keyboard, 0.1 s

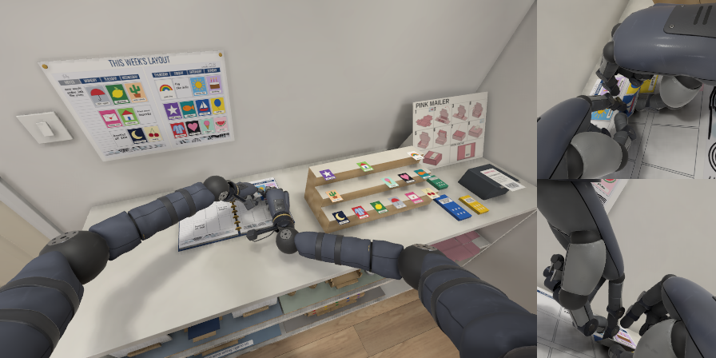R -4 571 535, -22 64 74, -4 -76 64, 11, tips 16 29 123, 15 66 125, 7 44 71, -10 40 63, -21 40 56. L -65 596 509, 6 100 7, -56 9 -83, 0, tips 33 -78 94, 29 -115 119, 6 -41 64, -10 -37 59, -22 -38 54. Base. Head -9 42. Camera 606, 0 67 74, 100 0 0

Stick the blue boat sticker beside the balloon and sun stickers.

R> a1 z12 middle 0 -1 1 L> index 1 1 0
